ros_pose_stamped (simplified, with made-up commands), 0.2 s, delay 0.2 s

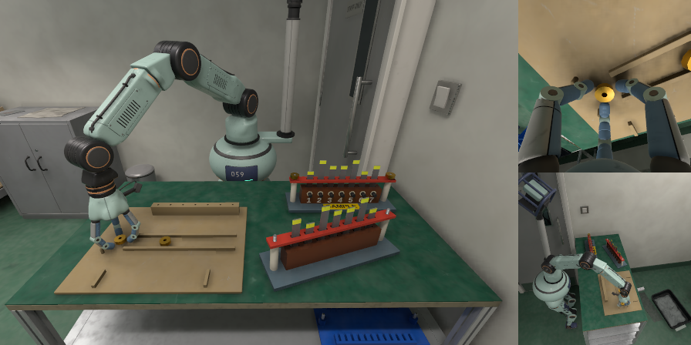R 540 -311 26, 1 0 -100, 85 53 1, 37, tips 0 -27 147, 23 14 147, -23 13 147. Base. Camera 1039 66 493, -88 1 -47, 1 100 0
pose: {position: {x: 0.5398, y: -0.3111, z: 0.0256}, orientation: {x: 0.483, y: 0.875, z: 0.003, w: 0.002}}
gripper: {position: 0.0374}
thumb: {thumb_x: 0.0000, thumb_y: -0.0271, thumb_z: 0.1466}
index: {index_x: 0.0231, index_y: 0.0135, index_z: 0.1467}
middle: {middle_x: -0.0227, middle_y: 0.0131, middle_z: 0.1468}
base: {forward: 0.0000, left: 0.0000, turn_left: 0.000}

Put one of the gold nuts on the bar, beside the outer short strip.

pose: {position: {x: 0.5394, y: -0.3109, z: 0.0244}, orientation: {x: 0.483, y: 0.875, z: 0.003, w: 0.002}}
gripper: {position: 0.0180}
thumb: {thumb_x: 0.0000, thumb_y: -0.0150, thumb_z: 0.1465}
index: {index_x: 0.0121, index_y: 0.0075, index_z: 0.1467}
middle: {middle_x: -0.0117, middle_y: 0.0071, middle_z: 0.1468}
